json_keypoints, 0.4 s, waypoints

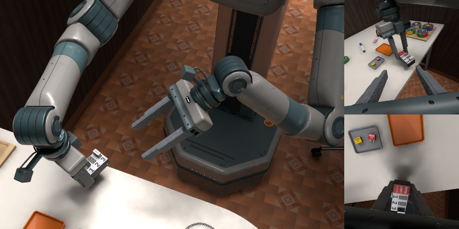R 778 -144 66, -16 3 -99, -22 -97 0, 45. L 663 -25 153, 58 -57 -57, -70 -71 0, 80. Camera 1058 252 868, -55 -28 -79, -45 89 0
{"right": {"points": [796.6, -147.6, 184.4, 785.1, -112.1, 65.9, 770.6, -175.1, 66.0]}, "left": {"points": [592.8, 43.8, 222.0, 627.8, -60.8, 153.1, 697.8, 10.5, 153.0]}}

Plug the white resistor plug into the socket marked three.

{"right": {"points": [796.8, -133.9, 184.6, 773.9, -109.3, 66.2, 780.7, -163.5, 66.2]}, "left": {"points": [593.5, 44.8, 220.9, 627.6, -60.6, 153.0, 698.6, 9.6, 153.1]}}
